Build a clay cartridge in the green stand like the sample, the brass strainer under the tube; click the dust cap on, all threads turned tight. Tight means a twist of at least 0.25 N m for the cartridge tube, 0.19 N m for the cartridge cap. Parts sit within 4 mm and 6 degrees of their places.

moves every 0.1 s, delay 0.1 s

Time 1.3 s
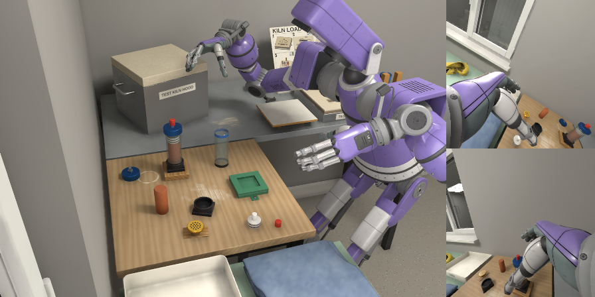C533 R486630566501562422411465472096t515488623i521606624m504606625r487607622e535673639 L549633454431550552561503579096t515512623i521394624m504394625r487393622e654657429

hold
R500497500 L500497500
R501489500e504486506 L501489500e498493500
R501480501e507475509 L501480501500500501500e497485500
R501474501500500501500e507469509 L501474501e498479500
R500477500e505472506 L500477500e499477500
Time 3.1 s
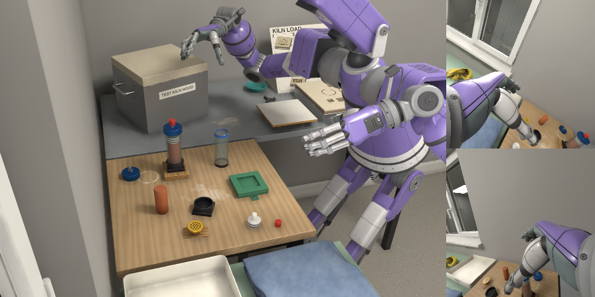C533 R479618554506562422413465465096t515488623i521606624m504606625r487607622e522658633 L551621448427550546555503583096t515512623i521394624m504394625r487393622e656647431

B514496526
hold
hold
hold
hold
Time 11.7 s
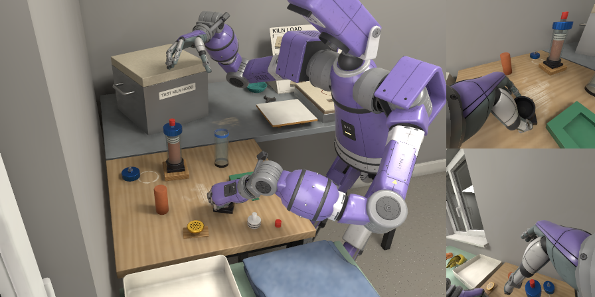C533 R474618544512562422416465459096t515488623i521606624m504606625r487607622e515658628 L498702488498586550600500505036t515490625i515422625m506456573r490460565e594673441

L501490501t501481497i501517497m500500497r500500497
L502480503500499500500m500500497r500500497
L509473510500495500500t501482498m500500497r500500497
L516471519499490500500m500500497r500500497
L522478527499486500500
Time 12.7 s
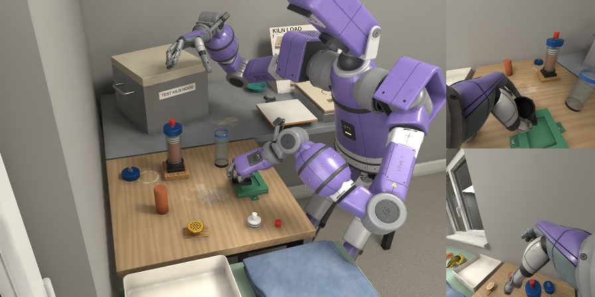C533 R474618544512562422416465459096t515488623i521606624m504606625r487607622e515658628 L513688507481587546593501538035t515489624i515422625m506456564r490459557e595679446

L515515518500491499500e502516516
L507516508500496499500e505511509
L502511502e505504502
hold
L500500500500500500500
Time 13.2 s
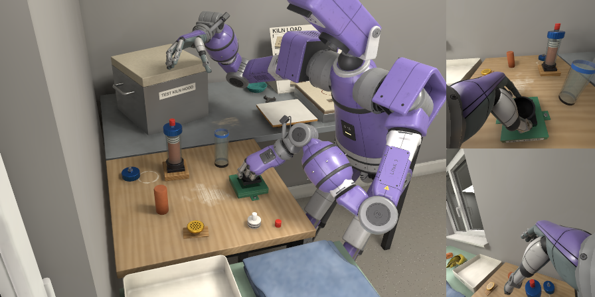C533 R474618544512562422416465459096t515488623i521606624m504606625r487607622e515658628 L518694513476587544588500548036t515489624i515422625m506455563r490458556e596684451

hold
hold
L499502499
L498504499501500501500
L498506499501499501500
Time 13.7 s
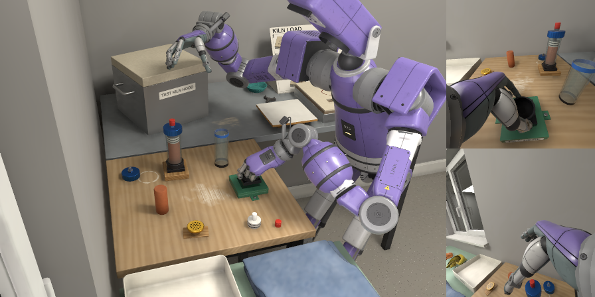C533 R474618544512562422416465459096t515488623i521606624m504606625r487607622e515658628 L518695513476586544588500548036t515489624i515422625m506455563r490458556e597684451

L499505499
L499505500
L499505500
L500506500
L501506500
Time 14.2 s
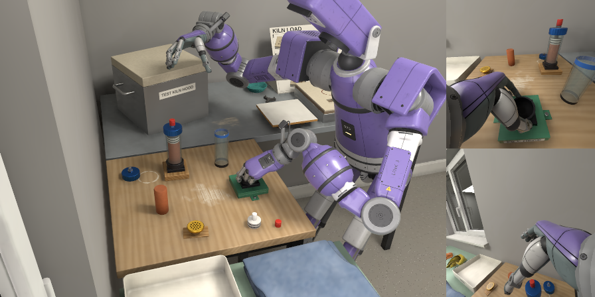C533 R474618544512562422416465459096t515488623i521606624m504606625r487607622e515658628 L517698513475586545587500549036t515489624i515422625m506455563r490458556e599686451

L501504500
L500502500
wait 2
L500501500t500489499i501511498r500499500
Lt500497500i500503500r500499500
L500500500t500501500i500499500r500501500
L500497500t500501500i500499500r500501500
L499487499t500502500i500498500
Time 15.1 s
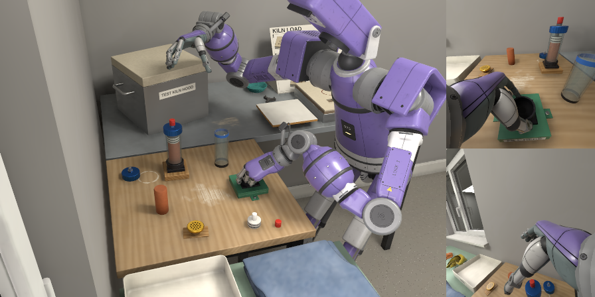C533 R474618544512562422416465459096t515488623i521606624m504606625r487607622e515658628 L517699513475586545587500549039t515491624i515420625m506455563r490458556e599686452

L496477496500498500500t500502500i500498500
L489471486500494500500t500505500i500493500m500501503r500501502e483489495
L481472474500489500500t500503500m500500506r500501505e482487494
L475481465500485500500t500501500m500500506r500501507e486489495
L471490461500483501500t500499500m500500506r500501506e489492497
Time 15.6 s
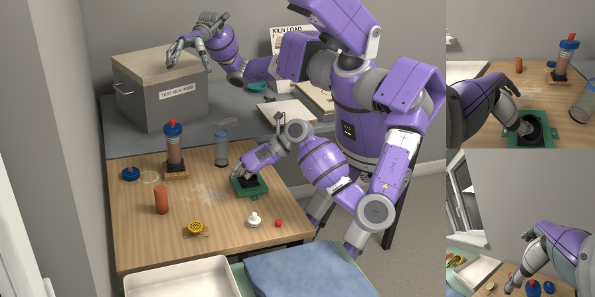C533 R474618544512562422416465459096t515488623i521606624m504606625r487607622e515658628 L510687503469586541580500561046t515495624i515413625m506456568r490459561e592681450

L470497458500482501500m500501505r500500504e491494498
L469500456500481501500t500499500r500500503e491495500
L469503457500481500500m500500502e489495502
L468505457500481500500e487494504
L469507458500482500500e487495505
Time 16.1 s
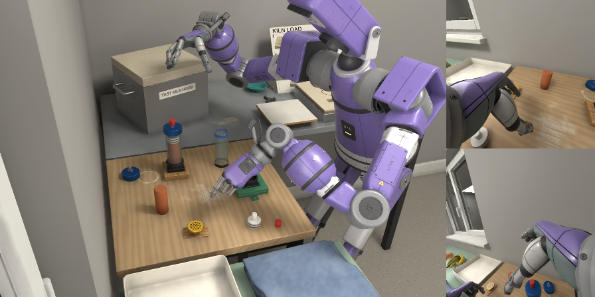C533 R474618544512562422416465459096t515488623i521606624m504606625r487607622e515658628 L493687480457586529556500583045t515494624i515413625m506456574r490460566e586678450

L469508459500482501500e486495506
L472512463499483501500e486496507
L476516467499485501500
L483517477500490501500
L491517488500495500500
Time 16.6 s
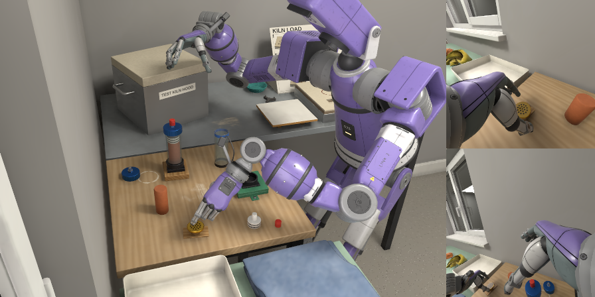C533 R474618544512562422416465459096t515488623i521606624m504606625r487607622e515658628 L480693462450585517532500595045t515494624i515413625m506456574r490460566e580676453

L497511496499498500500
hold
hold
L500506500t500498500i501503500
L500512500t500497500i501504500
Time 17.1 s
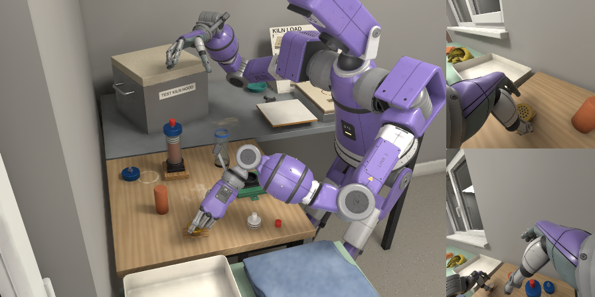C533 R474618544512562422416465459096t515488623i521606624m504606625r487607622e515658628 L479697461450585515530500595044t515494624i515414625m506456574r490460566e580677455

L500514500t500491500i501509500m500500498r500500498
L500511501t499500500i500501500m500500501r499500500
L500506500t499500500i500498500m500500501r500500501
Lt500502500i499496500r500500501
hold
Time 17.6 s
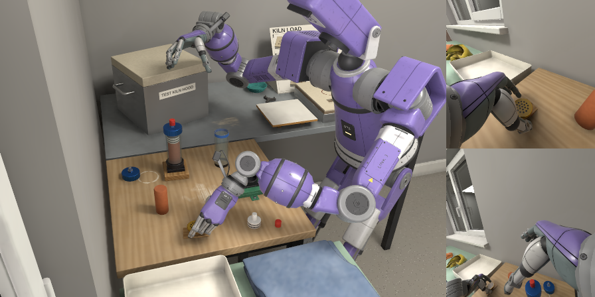C533 R474618544512562422416465459096t515488623i521606624m504606625r487607622e515658628 L479701461450585515530500595039t515490624i515416625m506456574r490460566e581679455

hold
Lt500498500i500503500
Lt500495500i500505500
Li500505500
Lt500496500i500505500
Lt500497500i500505500
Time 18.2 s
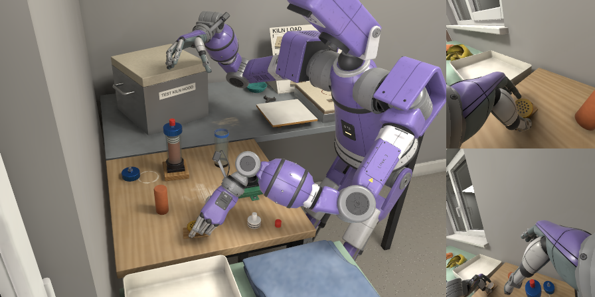C533 R474618544512562422416465459096t515488623i521606624m504606625r487607622e515658628 L479701461450585515530500595032t515486625i515422625m506456574r490460566e581679455

Lt500497500i500505500
Lt500496500i500505500
Lt500499500i500501500
Lt501494499i501506499m500500499r500500499
Lt501488498i502512498m500500497r500500497
L500499501t501486497i502514497
L502490502t501487498m500500497r500500497
L504479506500502500500t501485498i501515497m500500497r500500497e499494494
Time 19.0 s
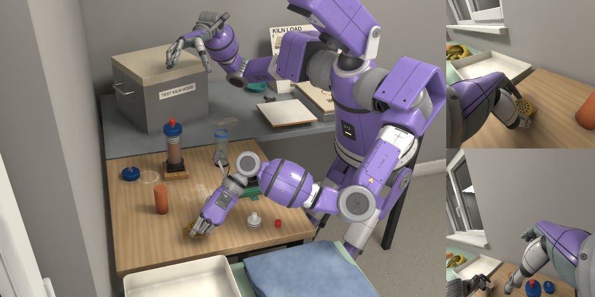C533 R474618544512562422416465459096t515488623i521606624m504606625r487607622e515658628 L479701461450585515530500595027t515483624i516426625m506456571r490460563e581678455

L511474515500505500500m500500497e502494492
L520475526500508500500m500500497r500500497e506498493
L526482535501510500500e510504495
L529489539501512500500m500500497r500499497e512507497
L531494542500513500500e513509499
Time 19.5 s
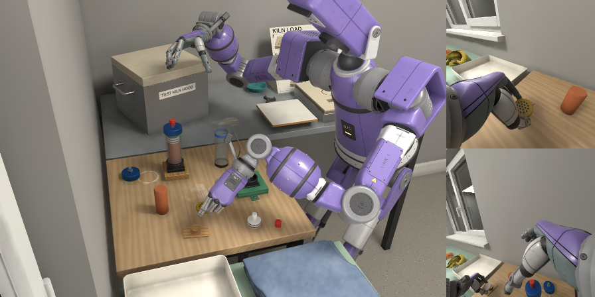C533 R474618544512562422416465459096t515488623i521606624m504606625r487607622e515658628 L488690473452585521541500591027t515483624i515426625m506456567r490459559e584678452

L532497542500513500500m500500497r500499498e512508501
L532499543500513499500e511509502
L531500542500513499500e509508504
L531503543500513499500m500499499r500499499e509509505
L530504541501513500500e508509505
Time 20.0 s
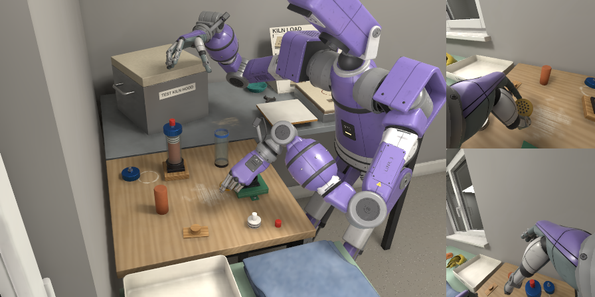C533 R474618544512562422416465459096t515488623i521606624m504606625r487607622e515658628 L504689495458585531561501580027t515483624i515426625m506456564r490458557e590683454

L529506539501512500500e508510506
L526507534500510500500e507509507
L519509526500508499500
L511510516500505499500
L505507507
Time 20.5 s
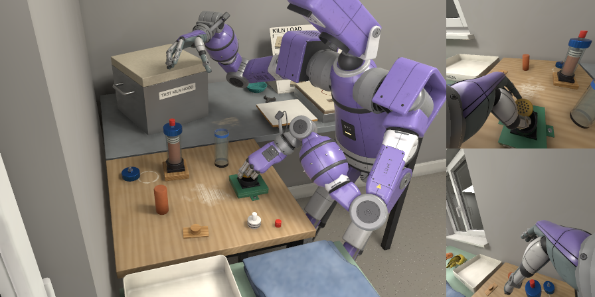C533 R474618544512562422416465459096t515488623i521606624m504606625r487607622e515658628 L517692512464585538574500568027t515483624i515426625m506455563r490457556e593687457

L502502502500501500500
hold
L500500500
hold
L499502499
L499504500
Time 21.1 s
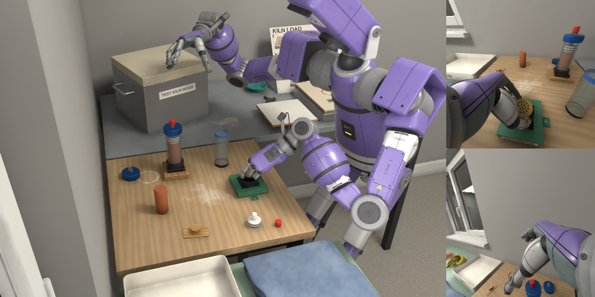C533 R474618544512562422416465459096t515488623i521606624m504606625r487607622e515658628 L518693513465585539575500567027t515483624i515426625m506455563r490457556e594687457

L499506500
L500505500
hold
L500500500
hold
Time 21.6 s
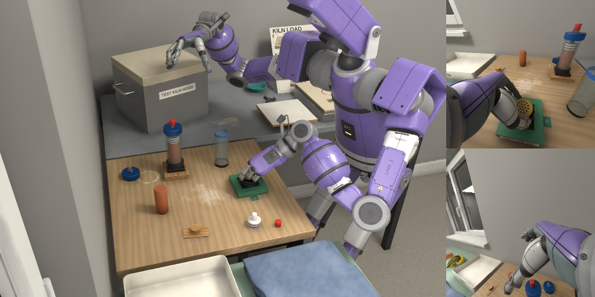C533 R474618544512562422416465459096t515488623i521606624m504606625r487607622e515658628 L517695513465585539575500567027t515483624i515426625m506455563r490457556e595688457

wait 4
L500499501t500487498i501514498
Lt500494499i501506499
L500499500t500501500i501500500
L499497499i500499500
L492492496t501501500i500498500
L482487492501499500500t501502500i500498500
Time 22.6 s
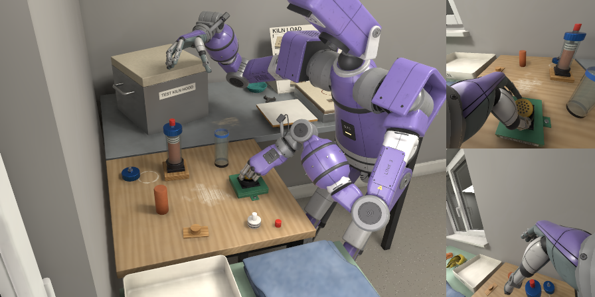C533 R474618544512562422416465459096t515488623i521606624m504606625r487607622e515658628 L517694513465585539575500567030t515485624i515424625m506455563r490457556e593687457

L470484486501498500500t500504500i500495500m500501502r500501502
L460482482t500504500i500495500m500501506r500501505e476484497
L456482480500498501500i500496500m500502507r500502506e474481497
L453483478500497501500t500501500m500500506r500502506e474481499
L453485478i500499500m500500505r500501505e476482501
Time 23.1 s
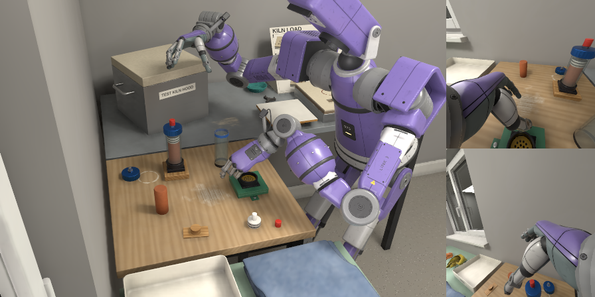C533 R474618544512562422416465459096t515488623i521606624m504606625r487607622e515658628 L499686505464585538573500569036t515489624i515419625m506457570r490459561e581679456

L452485478500498501500e476481503
L451487477501497501500m500500502e476480504
L451489477501497501500r500500501e475480506
L452491478500497501500e476480508
L452492478m500500501e476478510
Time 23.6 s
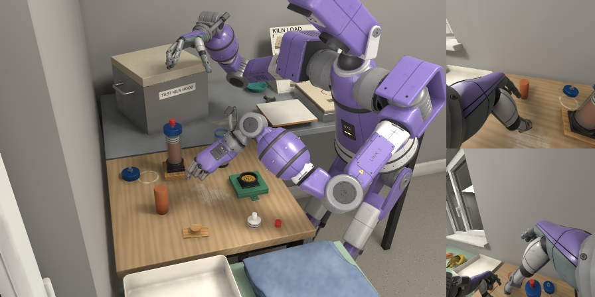C533 R474618544512562423416465459096t515488623i521606624m504606625r487607622e515658628 L474679493462584538570499572036t515489624i515418625m506457574r490460566e568669459

L455497479500498501500e478479511
L458502480500498501500e480481512
L471509487500498501500e487486507
L484512493e494490501
L494510496e499496498
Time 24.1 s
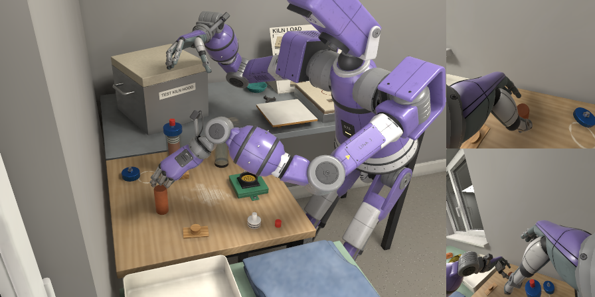C533 R474618544512562422416465459096t515488623i521606624m504606625r487607622e515658628 L454680484461584537568499574036t515489624i515418625m506457574r490460566e560660463

Le500499499
hold
hold
L500506500t500498500i500502500
L500512500t500493500i501507500m500500499r500500499
